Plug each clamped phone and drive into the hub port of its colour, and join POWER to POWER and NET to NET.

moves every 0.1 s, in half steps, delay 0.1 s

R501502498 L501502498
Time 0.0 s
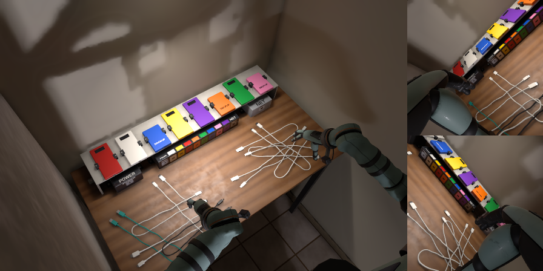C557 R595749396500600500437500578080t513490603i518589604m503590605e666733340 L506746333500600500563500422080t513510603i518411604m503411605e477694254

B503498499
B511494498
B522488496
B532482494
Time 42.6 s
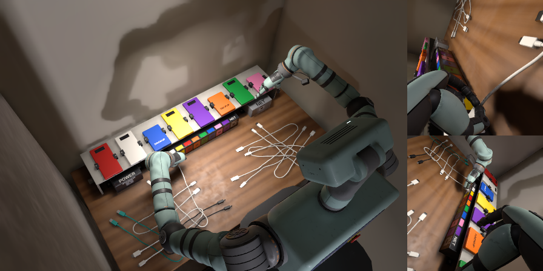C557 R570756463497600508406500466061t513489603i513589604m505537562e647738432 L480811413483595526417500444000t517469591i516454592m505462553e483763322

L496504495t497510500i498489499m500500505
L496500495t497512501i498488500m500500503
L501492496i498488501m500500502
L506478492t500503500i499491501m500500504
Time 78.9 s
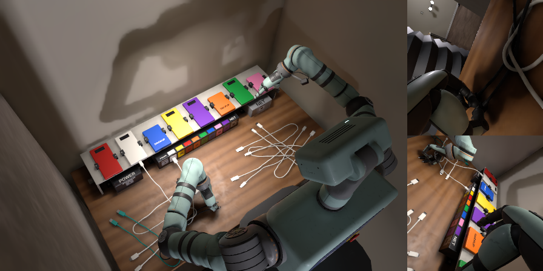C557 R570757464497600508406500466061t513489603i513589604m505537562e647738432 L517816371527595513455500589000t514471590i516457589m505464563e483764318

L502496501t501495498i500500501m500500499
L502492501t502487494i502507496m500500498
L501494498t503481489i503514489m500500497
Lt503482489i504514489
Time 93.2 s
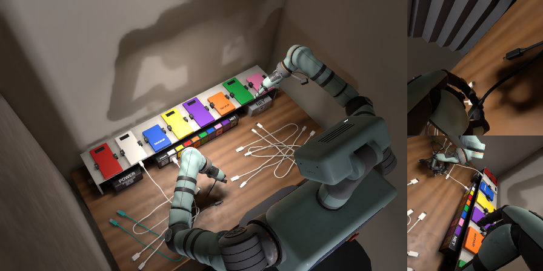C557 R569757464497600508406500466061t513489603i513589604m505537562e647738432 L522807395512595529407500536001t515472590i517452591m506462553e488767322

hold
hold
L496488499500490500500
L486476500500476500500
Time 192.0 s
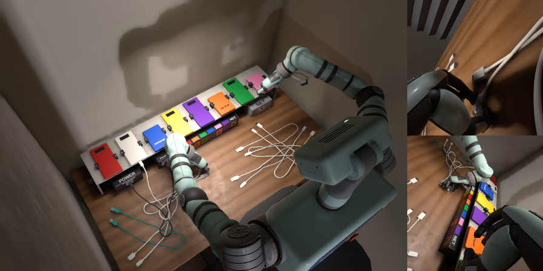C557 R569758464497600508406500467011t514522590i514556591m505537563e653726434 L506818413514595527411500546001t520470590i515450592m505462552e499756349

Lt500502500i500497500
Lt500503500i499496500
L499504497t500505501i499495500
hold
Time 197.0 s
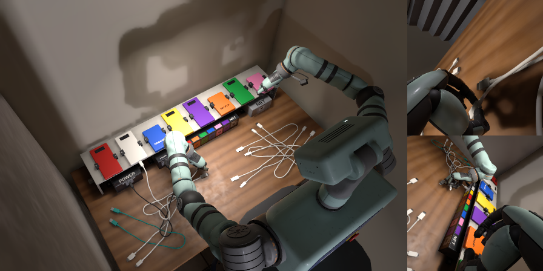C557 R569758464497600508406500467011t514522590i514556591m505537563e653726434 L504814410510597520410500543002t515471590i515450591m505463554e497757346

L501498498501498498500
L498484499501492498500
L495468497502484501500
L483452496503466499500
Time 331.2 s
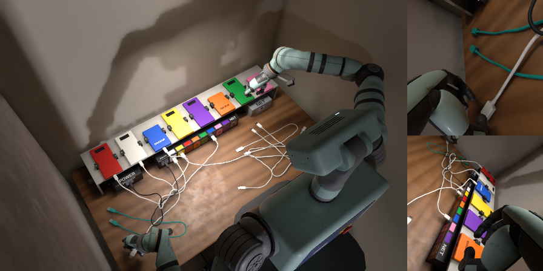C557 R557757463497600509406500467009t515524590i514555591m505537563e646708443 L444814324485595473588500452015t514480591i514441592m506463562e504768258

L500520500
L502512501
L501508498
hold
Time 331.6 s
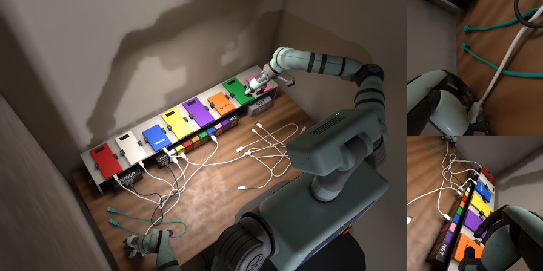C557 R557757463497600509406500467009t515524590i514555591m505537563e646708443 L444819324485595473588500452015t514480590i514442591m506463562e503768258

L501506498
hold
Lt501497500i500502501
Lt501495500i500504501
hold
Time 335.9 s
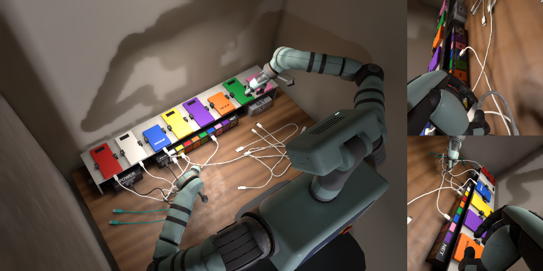C557 R557757463497600509406500467009t515524590i514555591m505537563e646708443 L496800393471595512457499410005t514473590i515449592m506462553e476766298

L546524592501552498500
L526534586501548498500
L508542573501542498500e512484578
L498536549503528499500
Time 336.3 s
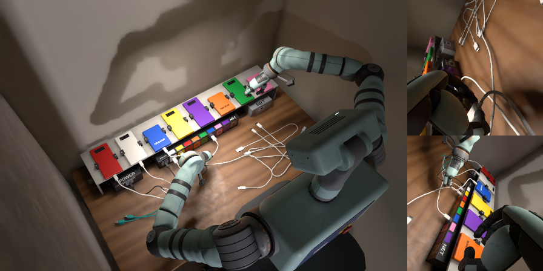C557 R557757463497600509406500467009t515524590i514555591m505537563e646708443 L506806413479595522427500432005t514473590i515449592m506462553e474761320

L494524527503514499500
L496514509500506500500
L499504502
Lt502491496i502509495
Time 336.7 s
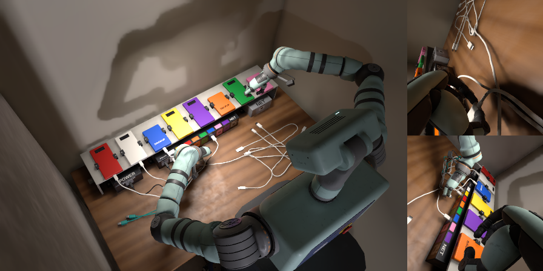C557 R557757463497600509406500467009t515524590i514555591m505537563e646708443 L505811421483595525418500443005t514473590i515449592m506462553e477760328

Lt502494498i501506497m500500499
L498500499
L484500501497502498500
L469498503492502494500
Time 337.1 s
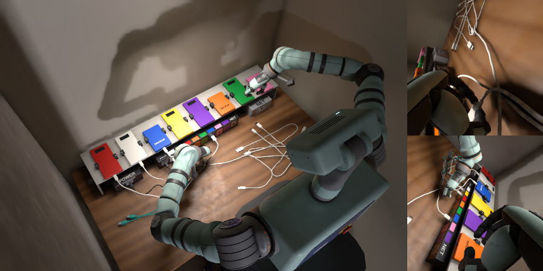C557 R557757463497600509406500467009t515524590i514555591m505537563e646708443 L505811421483595525418500443005t515474591i515449592m506462552e477760328

L466498508489502495500
L470500511491502496500
L482500509492502497500
L491500506
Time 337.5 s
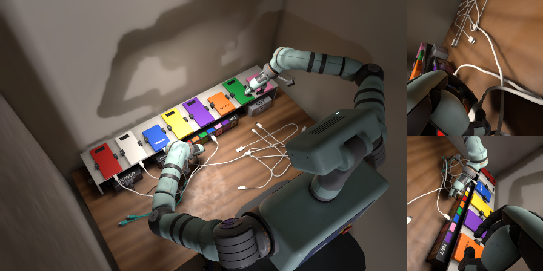C557 R557757463497600509406500467009t515524590i514555591m505537563e646708443 L498811423487597519416499445005t516474591i515449592m506462552e475757333

L496500502498500499500
hold
hold
hold
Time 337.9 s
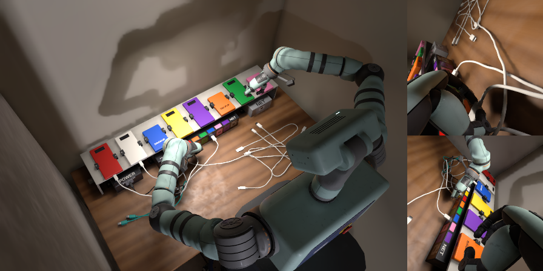C557 R557757463497600509406500467009t515524590i514555591m505537563e647708443 L497811423488598517416499445005t516474591i515449592m506462552e476756334

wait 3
L499500502
L498498503
L498498503
L497498505
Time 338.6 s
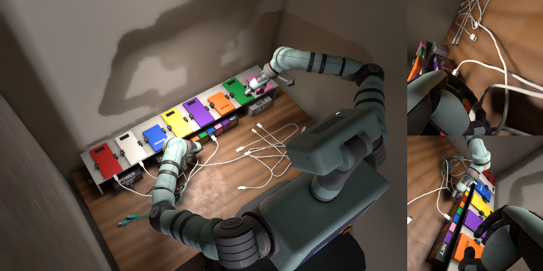C557 R557757463497600509406500467009t515524590i514555591m505537563e646708443 L497810424488598517416499445005t516474591i515449592m506462552e476755335

L497500505
L498502503
L496502502t499493497i501507497m500500501
Lt499491496i502508496
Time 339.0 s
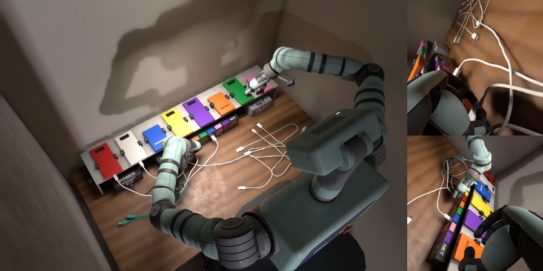C557 R557757463497600509406500467009t515524590i514555591m505537563e646708443 L496810425488598517416499445005t517474591i515449591m506462552e476755336

Lt499490496i502509496
Lt499489495i502510495
L499502502t499488494i501512494
Lt499486493i501513493
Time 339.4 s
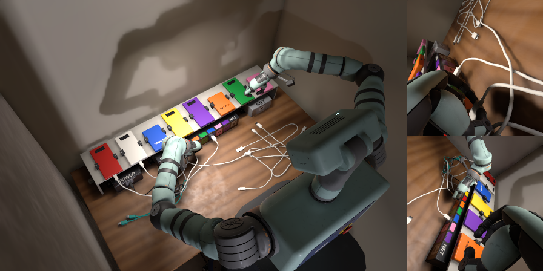C557 R557757463497600509406500467009t515524590i514555591m505537563e646708443 L496810425488598517416499445005t517473591i516449592m506462553e476755336

hold
hold
hold
hold
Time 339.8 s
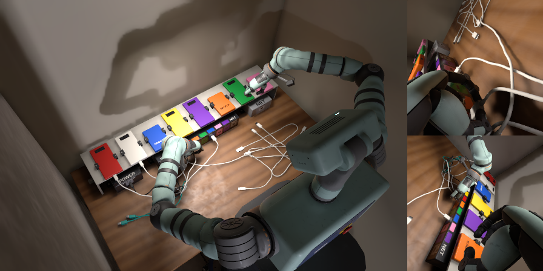C557 R557757463497600509406500467009t515524590i514555591m505537563e646708443 L496810425488598517416499445004t515473591i522450592m506462553e476755336

hold
hold
hold
hold
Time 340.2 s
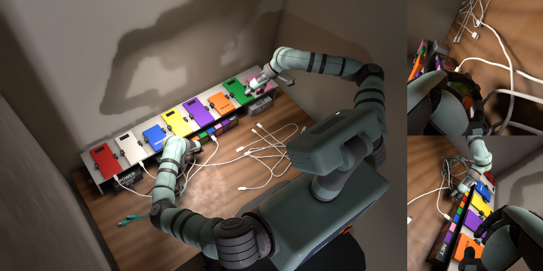C557 R557757463497600509406500467009t515524590i514555591m505537563e646708443 L496810425488598517416499445004t513473591i523450592m506462553e476755336

hold
hold
hold
hold
hold
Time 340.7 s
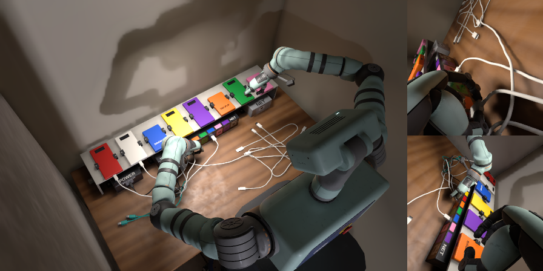C557 R557757463497600509406500467009t515524590i514555591m505537563e646708443 L496810425488598517416499445004t513473591i523451592m506462553e476755336

hold
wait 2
L501502498
L501502496502500501500
L500504493506494502500t503488494i494510494
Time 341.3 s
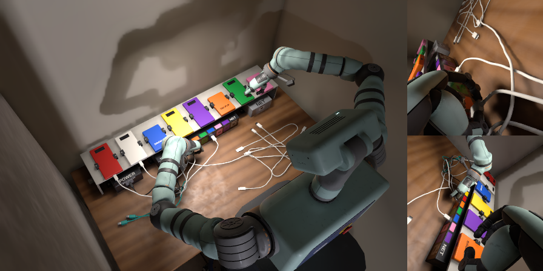C557 R557757463497600509406500467009t515524590i514555591m505537563e646708443 L496810425488598517416499445004t513473591i523451592m506462553e476755336

L501506491509488504500t503492496i494507496m500500499
L500504493508490503500
Lt502493497i501508496
hold
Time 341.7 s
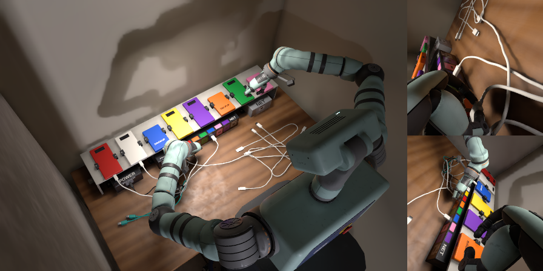C557 R557757463497600509406500467009t515524590i514555591m505537563e647708443 L496810424485597521420500440005t514473591i515449592m506462552e475757332

hold
L505500496502502501500
L508498496
hold
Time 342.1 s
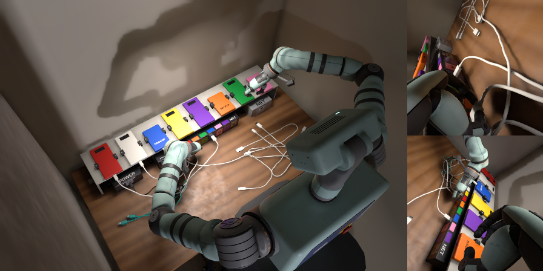C557 R557757463497600509406500467009t515524590i514555591m505537563e646708443 L496810424485596522420500441005t514474591i515449592m506462552e475757332

L500500500
L498502503
L497502505
L498500503
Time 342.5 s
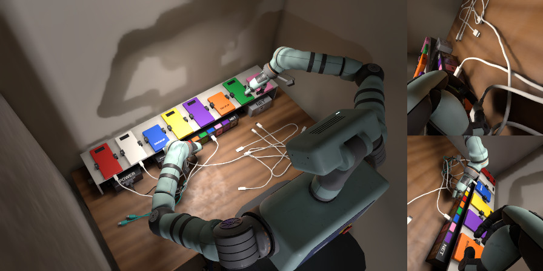C557 R557757463497600509406500467009t515524590i514555591m505537563e646708443 L496810425485596522419500441005t514474591i515449592m506462552e475757332

L501500503
L498502503t502491496i502508496m500500501
L494502501t501489495i502510495
L497502501t501488494i502511494
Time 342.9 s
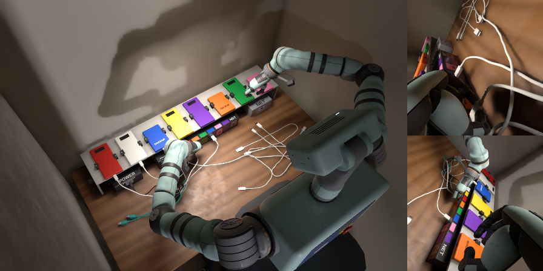C557 R557757463497600509406500467009t515524590i514555591m505537563e646708443 L496810425485596522419501441005t515474591i515449592m506462552e476757333

L499502502t501487494i502512494
Lt501486493i502513493
Lt501485492i502514492
hold
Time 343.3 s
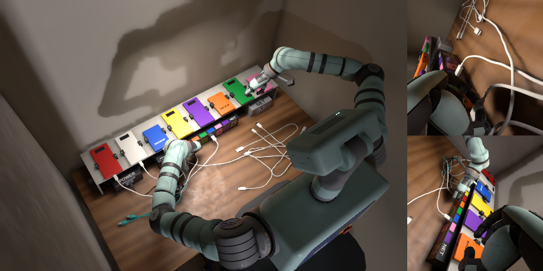C557 R557757463497600509406500467009t515524590i514555591m505537563e646708443 L496810426485596522419500441005t515474591i518450592m506462553e476757333

hold
hold
L502502501
hold
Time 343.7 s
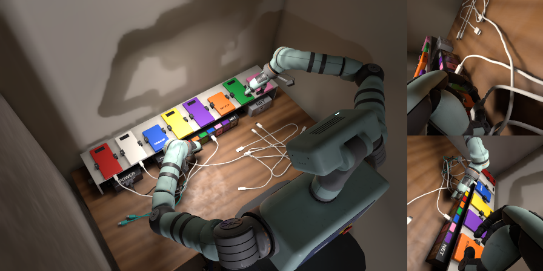C557 R557757463497600509406500467009t515524590i514555591m505537563e646708443 L495810425485596522420500441005t515473591i519450592m506462553e476757333

hold
hold
L499502502500504500500t502482491i499515490
L498504503t503475484i500522483
L497502505500504500500t504473481i502524480
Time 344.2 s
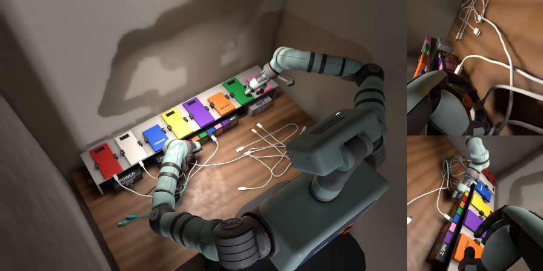C557 R557757463497600509406500467009t515524590i514555591m505537563e646708443 L495810426485596522419501442005t515473591i517450592m506462553e476756333

L494502505502506501500
L493504507
L491504506500504500500t504472480
L489502505500504500500
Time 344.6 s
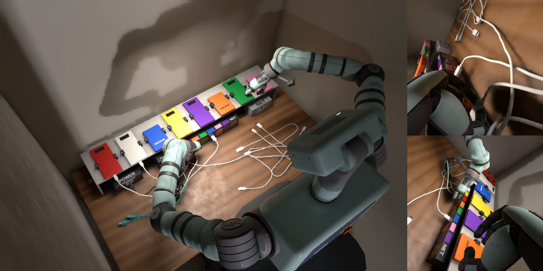C557 R557757463497600509406500467009t515524590i514555591m505537563e646708443 L495810426485596523417501445005t516473591i516450592m506462553e476756334

L491500506500504500500
L493500507t502472479i505525479
L494504508
L494506508
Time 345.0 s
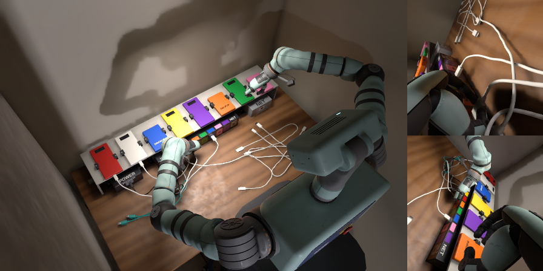C557 R557757463497600509406500467009t515524590i514555591m505537563e646708443 L495810427486596523415501447004t517473591i516449593m506462553e476756335

L492508509
L489506509
L489504509
hold
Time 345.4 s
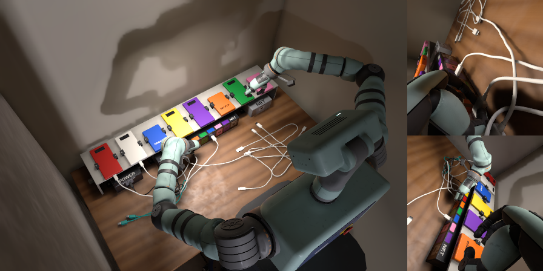C557 R557757463497600509406500467009t515524590i514555591m505537563e646708443 L494810428486596523415501447004t518473591i516449593m506462553e477755336

hold
Lt501478485i504521485
L496502499t500492496i501508496
Lt500501500i500499500
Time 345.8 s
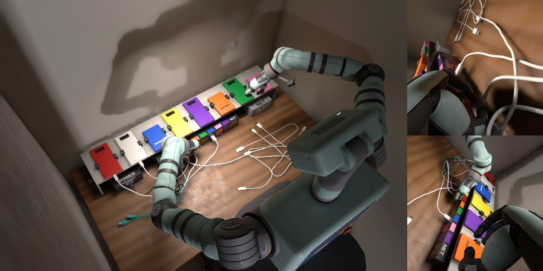C557 R557757463497600509406500467009t515524590i514555591m505537563e646708443 L494810428486596523415500447004t518473591i516449593m506462553e477755337

L498504496t500502500
L505504489502498501500t500503500i500498500
L512504482503496502500t500503500i500498500
L516506480503494502500t500504500i500496500
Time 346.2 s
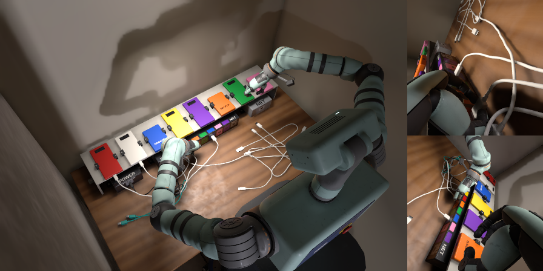C557 R557758463497600509406500467009t515524590i514555591m505537563e646708443 L494810427485596524416500446008t518475591i515447593m506462553e476756335

L516508480505494503500t501504500
Lt501504500
L503502495t499501499m500501504
Lt497499499i499501499m500502506
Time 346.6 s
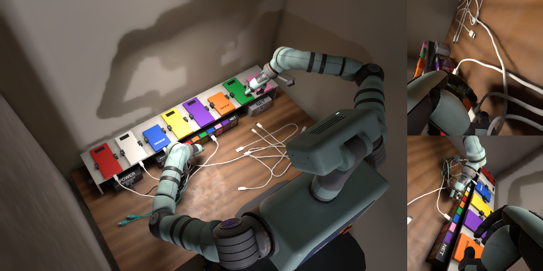C557 R557757463497600509406500467009t515524590i514555591m505537563e646708443 L497811424482595526418500443014t518479591i515444593m506462553e476758330

Lt496498500m500501506
Lt497498500m500500505
Li500502500m499500504
Lt500496500i500505500
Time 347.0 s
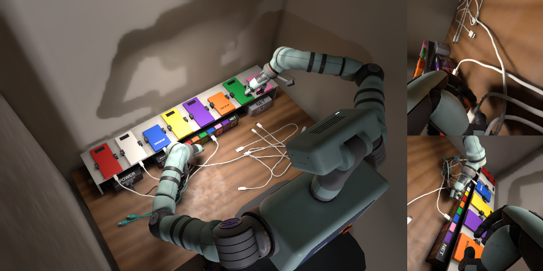C557 R557757463497600509406500467009t515524590i514555591m505537563e646708443 L497811424482595526418500443011t514477591i515445592m506463560e476758330

L502502497t501496500i501505500
L501502498t501496500i501506500m500500501
L497500501i501506500
L496500502t500498500i500506500
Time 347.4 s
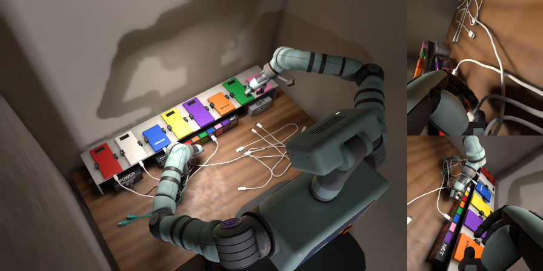C557 R557757463497600509406500467009t515524590i514555591m505537563e646708443 L497811424483595526418500443004t515474591i515450592m505464562e476758330

L498500503t500498500i501506499
L497500505t499500499i500503498
L494500505t500491495i502510494m500500498
L493500507t501484491i503515489m500500497
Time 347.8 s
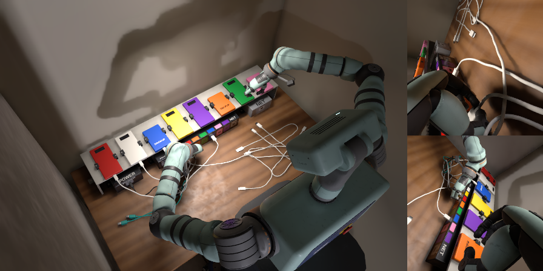C557 R557757463497600509406500467009t515524590i514555591m505537563e646708443 L497811424483595526418500443002t516474591i516454592m505464562e476758331

L492500509t501481490i504517488
L490502510m500500497
L489502512t501485493i503512492m500500497
L487500515i503513492
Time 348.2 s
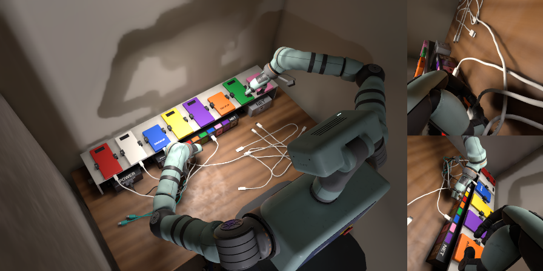C557 R557757462497600509406500467009t515524590i514555591m505537563e646708443 L496811424483595526417500444000t516470588i517459589m505464559e476758331

L486500517t501485493m500500497
L486502517
hold
Lt501484492m500500498
hold
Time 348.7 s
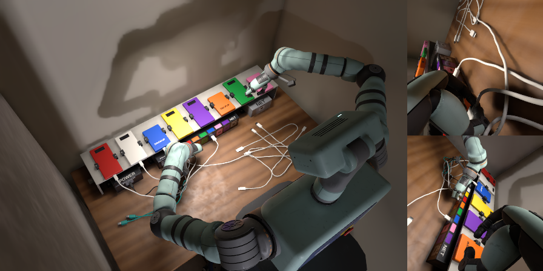C557 R557757462497600509406500467009t515524590i514555591m505537563e646708443 L496811424482595526417500444000t516470588i517459589m505464555e476758332

Lt501482491i503514490m500499498
L485504514t502479487i504517486
L487506513t502478487i504518486m500499499
L487506513
L484504513t502478487i504517486
L484506516
